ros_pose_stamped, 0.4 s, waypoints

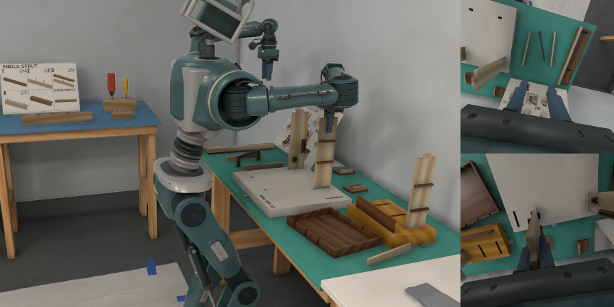R 475 -63 268, 0 0 -100, 2 100 0, 9. L 400 330 394, 0 0 -100, 0 100 0, 36. Base. Camera -489 -1543 744, 35 88 -32, 93 -35 3
right_pose: {position: {x: 0.4748, y: -0.0629, z: 0.2676}, orientation: {x: 0.008, y: 1.000, z: -0.001, w: 0.000}}
right_gripper: {position: 0.0089}
left_pose: {position: {x: 0.3996, y: 0.3298, z: 0.3938}, orientation: {x: 0.000, y: -1.000, z: -0.002, w: 0.000}}
left_gripper: {position: 0.0363}
base: {forward: 0.0000, left: 0.0000, turn_left: 0.000}

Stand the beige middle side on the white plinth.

right_pose: {position: {x: 0.4759, y: -0.0632, z: 0.2649}, orientation: {x: 0.008, y: 1.000, z: -0.001, w: 0.000}}
right_gripper: {position: 0.0000}
left_pose: {position: {x: 0.3994, y: 0.3298, z: 0.3938}, orientation: {x: 0.000, y: -1.000, z: -0.002, w: 0.001}}
base: {forward: 0.0001, left: 0.0000, turn_left: 0.000}
